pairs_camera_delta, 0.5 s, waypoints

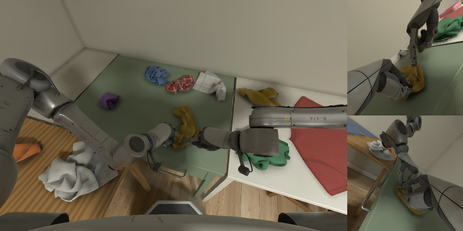R 109 129 598, -21 48 85, -85 -52 9, 0, tips 27 86 102, 31 119 131, 5 43 70, -11 41 64. L -12 107 648, 19 39 90, -61 77 -21, 0, tips 18 -46 135, 27 -57 136, 8 -54 136, -11 -51 132. Base. Head 0 53. Camera 1389, 0 -59 -80

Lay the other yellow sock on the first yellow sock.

R: position x=+9 y=-5 z=+3 thumb thumb_x=+0 thumb_y=+0 thumb_z=+1 index index_x=+1 index_y=+0 index_z=-1 middle middle_x=+0 middle_y=+0 middle_z=-1 ring ring_x=+0 ring_y=+0 ring_z=+0 | L: position x=+10 y=-20 z=-12 rotation rx=-12.2 ry=-8.0 rz=+5.9 thumb thumb_x=+5 thumb_y=-39 thumb_z=-22 index index_x=-7 index_y=+25 index_z=-12 middle middle_x=-3 middle_y=+13 middle_z=-7 ring ring_x=+0 ring_y=+0 ring_z=+0 | base forward=+0 left=+0 turn_left=+0.0 | head pan=+0.1 tilt=+0.0
